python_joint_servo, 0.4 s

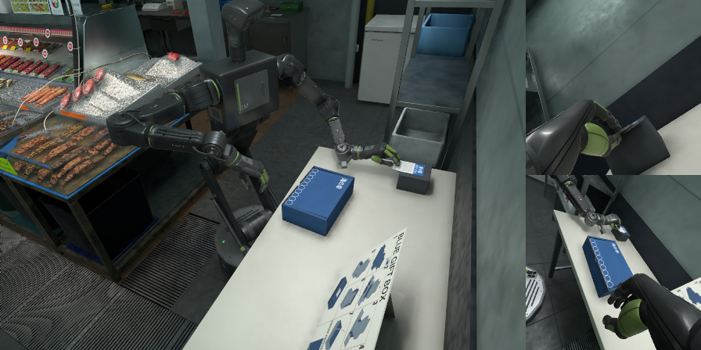R joints 109 77 -117 122 102 -46 -22, 387 -238 173, 0 0 -100, 50 87 0, 20, tips 15 29 125, 21 64 126, 4 65 125, -13 65 122, -27 67 109. L joints 20 40 -49 90 -65 -65 110, 582 333 81, 81 37 -47, -43 -19 -89, 0, tips 15 -42 123, 24 -54 125, 6 -54 125, -10 -40 62, -21 -39 55. Torso joints 436. Base. Camera 1116 -714 870, -65 46 -60, 62 78 -7
right.servo_j([1.906, 1.342, -2.037, 2.137, 1.785, -0.797, -0.377])
right.gripper.move(0.020)
right.move_thumb(0.015, 0.029, 0.125)
right.move_index(0.021, 0.064, 0.126)
right.move_middle(0.004, 0.065, 0.125)
right.move_ring(-0.013, 0.065, 0.122)
right.move_little(-0.027, 0.067, 0.109)
left.servo_j([0.356, 0.704, -0.863, 1.570, -1.129, -1.127, 1.914])
left.gripper.move(0.000)
left.move_thumb(0.015, -0.042, 0.123)
left.move_index(0.024, -0.054, 0.125)
left.move_middle(0.006, -0.054, 0.125)
left.move_ring(-0.010, -0.040, 0.062)
left.move_little(-0.021, -0.039, 0.055)
torso.move(0.436)
base.move(0.000, 0.000, 0.000)

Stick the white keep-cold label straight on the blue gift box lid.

left.servo_j([0.356, 0.711, -0.857, 1.589, -1.109, -1.124, 1.894])
left.move_thumb(0.017, -0.059, 0.116)
left.move_index(0.021, -0.043, 0.121)
left.move_middle(0.005, -0.042, 0.120)
left.move_ring(-0.010, -0.041, 0.057)
left.move_little(-0.021, -0.040, 0.052)
